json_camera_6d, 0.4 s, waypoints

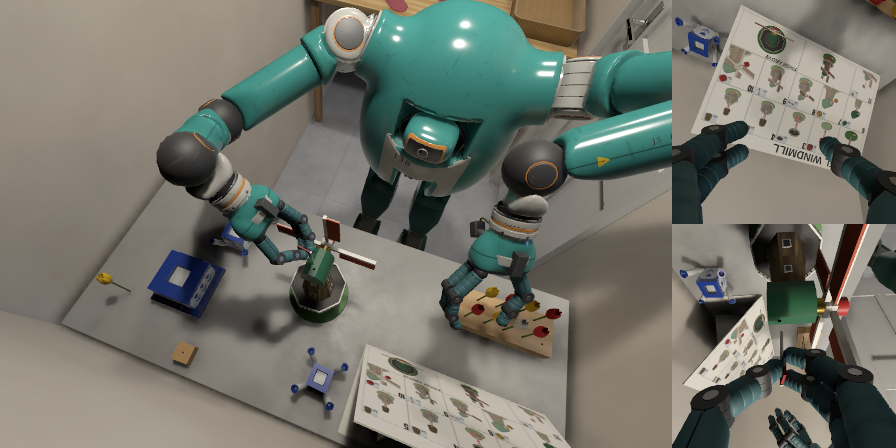R -58 44 570, 59 55 58, 34 -83 44, 0, tips 0 -8 145, 12 8 146, -12 4 147. L 221 143 505, -11 90 42, 99 7 11, 63, tips 0 41 145, 12 -40 147, -12 -40 147. Base. Camera 832, 3 -46 -89
{"right": {"position": [-0.058, 0.044, 0.570], "rotation": [-0.727, 0.061, 0.684, 0.343, -0.831, 0.438], "gripper": 0.000, "thumb": [0.000, -0.008, 0.145], "index": [0.012, 0.008, 0.146], "middle": [-0.012, 0.004, 0.147]}, "left": {"position": [0.221, 0.143, 0.505], "rotation": [-0.070, -0.424, 0.903, 0.992, 0.070, 0.109], "gripper": 0.063, "thumb": [0.000, 0.041, 0.145], "index": [0.012, -0.040, 0.147], "middle": [-0.012, -0.040, 0.147]}, "base": [0.000, 0.000, 0.000]}

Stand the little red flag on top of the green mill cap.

{"right": {"position": [-0.058, 0.048, 0.574], "rotation": [-0.741, 0.103, 0.664, 0.295, -0.838, 0.458], "gripper": 0.000, "thumb": [0.000, 0.003, 0.140], "index": [0.012, -0.001, 0.143], "middle": [-0.012, -0.005, 0.142]}, "left": {"position": [0.222, 0.143, 0.504], "rotation": [-0.070, -0.424, 0.903, 0.991, 0.070, 0.110], "gripper": 0.064, "thumb": [0.000, 0.041, 0.145], "index": [0.012, -0.040, 0.147], "middle": [-0.012, -0.040, 0.147]}, "base": [-0.001, 0.000, 0.000]}
